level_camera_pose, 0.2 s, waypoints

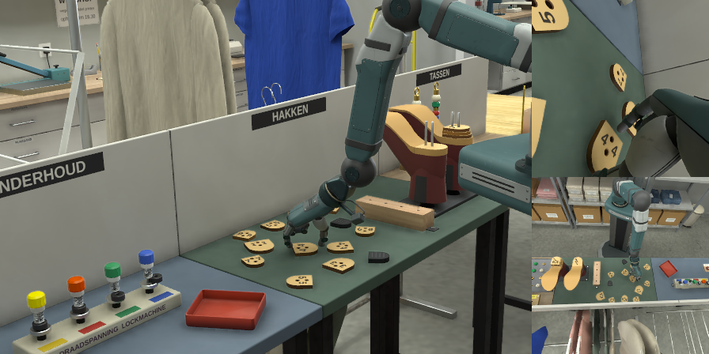R 65 615 1576, -2 89 45, -100 0 -3, 39, tips 16 8 125, 15 81 126, 6 43 69. Base. Camera 1440, -1 28 96, 100 4 0
R516654644498589545400500497039t500500500i500500500m500500500 B500500500

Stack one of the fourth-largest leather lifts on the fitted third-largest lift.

R516653644505598517404500529048t499496500i500510500m500500505
